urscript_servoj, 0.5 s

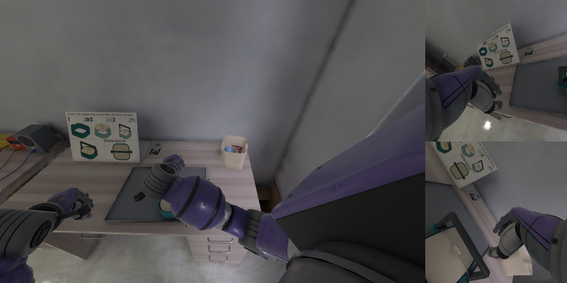R joints 29 9 -32 112 -30 -96 34, 469 -151 204, 10 -35 -93, 94 -26 20, 38, tips 15 20 125, 21 73 125, 4 73 125, -12 74 121. L joints 36 31 -31 116 14 -81 40, 491 144 223, 13 -3 -99, -99 1 -13, 13, tips 15 -33 124, 24 -61 125, 6 -61 125, -10 -40 66. Torso joints 517. Base. Head -36 40. Camera 99 -50 672, 62 -45 -64, -59 -81 0
servoj([0.5088, 0.1635, -0.5578, 1.9521, -0.5183, -1.6800, 0.5902]) # right
rq_move(154) # right
set_thumb([0.015, 0.020, 0.125]) # right
set_index([0.021, 0.073, 0.125]) # right
set_middle([0.004, 0.073, 0.125]) # right
set_ring([-0.012, 0.074, 0.121]) # right
servoj([0.6318, 0.5362, -0.5475, 2.0293, 0.2501, -1.4090, 0.6917]) # left
rq_move(221) # left
set_thumb([0.015, -0.033, 0.124]) # left
set_index([0.024, -0.061, 0.125]) # left
set_middle([0.006, -0.061, 0.125]) # left
set_ring([-0.010, -0.040, 0.066]) # left
set_torso([0.517])
set_base([0.000, 0.000, 0.0000])
set_head([-0.6289, 0.6966])

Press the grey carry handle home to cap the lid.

servoj([0.5193, 0.0236, -0.3868, 1.8804, -0.4261, -1.7092, 0.7415]) # right
set_index([0.021, 0.074, 0.125]) # right
rq_move(220) # left
set_ring([-0.010, -0.041, 0.066]) # left
set_base([0.000, 0.000, 0.0003])
